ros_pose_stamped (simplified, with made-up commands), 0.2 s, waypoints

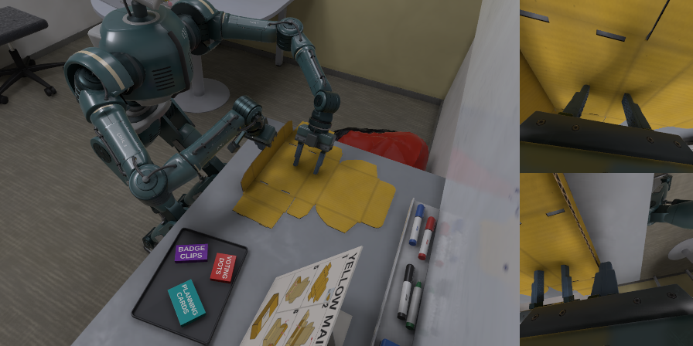R 415 5 819, 0 43 -90, -100 2 0, 0. L 557 41 768, -1 -44 -90, 100 -3 1, 59. Base. Camera 773 -712 1531, -31 62 -72, 88 47 3
right_pose: {position: {x: 0.4149, y: 0.0054, z: 0.8188}, orientation: {x: -0.684, y: 0.696, z: 0.155, w: 0.155}}
right_gripper: {position: 0.0000}
left_pose: {position: {x: 0.5572, y: 0.0410, z: 0.7677}, orientation: {x: 0.699, y: 0.678, z: -0.160, w: 0.159}}
left_gripper: {position: 0.0592}
base: {forward: 0.0000, left: 0.0000, turn_left: 0.000}

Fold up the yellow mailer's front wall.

right_pose: {position: {x: 0.4469, y: 0.0043, z: 0.8104}, orientation: {x: -0.683, y: 0.697, z: 0.154, w: 0.156}}
left_pose: {position: {x: 0.5545, y: 0.0417, z: 0.7498}, orientation: {x: 0.702, y: 0.678, z: -0.156, w: 0.153}}
left_gripper: {position: 0.0595}
